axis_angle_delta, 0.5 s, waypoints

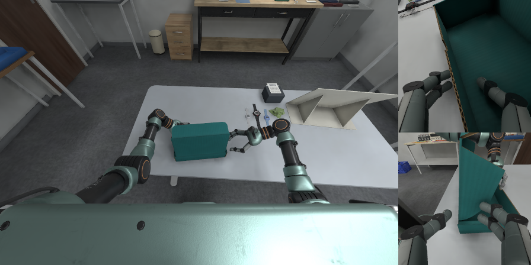R 442 -168 134, -8 88 -47, 100 9 0, 47, tips 0 -32 145, 12 35 147, -12 31 147. L 563 60 26, -1 -69 -73, -94 26 -23, 43, tips 0 30 145, 12 -31 147, -12 -30 147. Base. Head 0 57. Camera 120 -2 741, 54 0 -84, 0 -100 0

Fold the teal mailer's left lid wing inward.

right position: 0.1 3.1 0.0; rotation: -0.33 0.12 0.93 0.1; gripper: 0.4; thumb: 0.0 2.7 -0.8; index: 0.0 -2.4 -0.6; middle: 0.0 -2.2 -0.6
left position: -0.4 0.1 -1.0; rotation: 0.73 -0.65 -0.21 0.3; gripper: 5.6; thumb: 0.0 1.2 0.2; index: 0.0 0.0 0.0; middle: 0.0 0.0 0.0
base: 0.0 0.0 0.0
